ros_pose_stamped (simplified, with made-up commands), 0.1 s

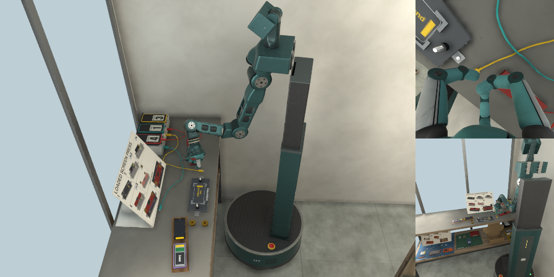R 378 187 42, 2 3 -100, 56 -83 -2, 14, tips 0 -20 137, -5 -3 118, -17 10 136. Base. Camera -140 1567 1646, 22 -69 -69, -96 -26 -5
pose: {position: {x: 0.3782, y: 0.1875, z: 0.0419}, orientation: {x: -0.956, y: -0.294, z: -0.015, w: 0.013}}
gripper: {position: 0.0137}
thumb: {thumb_x: 0.0000, thumb_y: -0.0198, thumb_z: 0.1366}
index: {index_x: -0.0050, index_y: -0.0029, index_z: 0.1177}
middle: {middle_x: -0.0172, middle_y: 0.0100, middle_z: 0.1363}
base: {forward: 0.0000, left: 0.0000, turn_left: 0.000}

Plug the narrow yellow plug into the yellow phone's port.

pose: {position: {x: 0.3782, y: 0.1875, z: 0.0418}, orientation: {x: -0.956, y: -0.294, z: -0.015, w: 0.013}}
gripper: {position: 0.0170}
thumb: {thumb_x: 0.0000, thumb_y: -0.0206, thumb_z: 0.1362}
index: {index_x: -0.0100, index_y: -0.0059, index_z: 0.1097}
middle: {middle_x: -0.0170, middle_y: 0.0101, middle_z: 0.1363}
base: {forward: 0.0001, left: 0.0000, turn_left: 0.000}
